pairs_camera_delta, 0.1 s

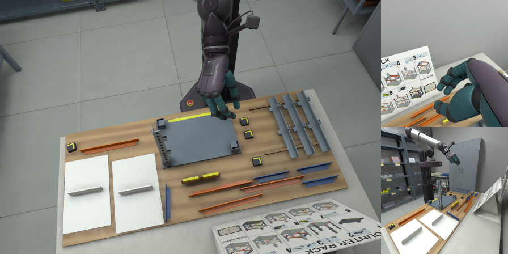R 102 -43 676, 49 67 56, -55 74 -39, 17, tips 15 31 124, 24 62 125, 6 63 125, -10 40 66, -21 39 60. Base. Camera 992, -5 -47 -88

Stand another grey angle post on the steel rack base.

position x=+25 y=-1 z=+28 rotation rx=+2.7 ry=-8.9 rz=-6.8 thumb thumb_x=+0 thumb_y=+0 thumb_z=+0 index index_x=+0 index_y=+0 index_z=+0 middle middle_x=+0 middle_y=+0 middle_z=+0 ring ring_x=+0 ring_y=+0 ring_z=+0 little little_x=+1 little_y=+0 little_z=+0 | base forward=+0 left=+0 turn_left=+0.0
